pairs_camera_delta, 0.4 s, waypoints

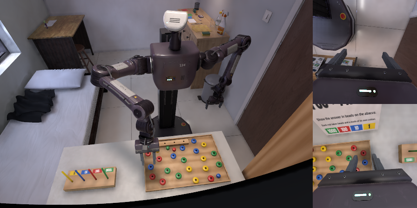R -38 285 810, 6 93 37, -99 8 -6, 44. L 497 27 1440, 1 70 71, 99 -9 8, 110. Base. Camera 1697, -1 -70 -71

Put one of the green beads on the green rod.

R: position x=+91 y=+36 z=+56 rotation rx=-5.9 ry=-0.1 rz=-0.5 | L: position x=+0 y=+0 z=+0 | base forward=+0 left=+0 turn_left=+0.0
